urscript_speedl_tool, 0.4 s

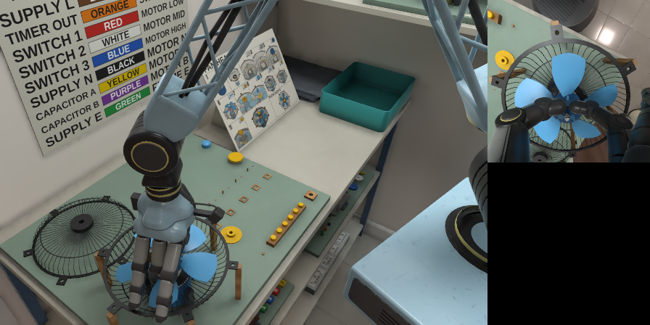R -125 616 468, 1 100 -2, -26 -2 -97, 4, tips 0 -16 158, 30 124 157, 0 11 159, -30 107 171. Base. Camera 763, 1 63 78, 100 -2 0

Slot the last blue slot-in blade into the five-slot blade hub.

speedl(in_tool([0.000, 0.001, -0.007, 0.00, 0.00, 0.00]), a=5)
rq_move(244)
set_thumb([0.000, -0.012, 0.005])
set_index([0.000, -0.002, 0.000])
set_middle([0.000, 0.016, 0.005])
set_ring([0.000, -0.006, 0.006])
set_base([0.000, 0.000, 0.000])
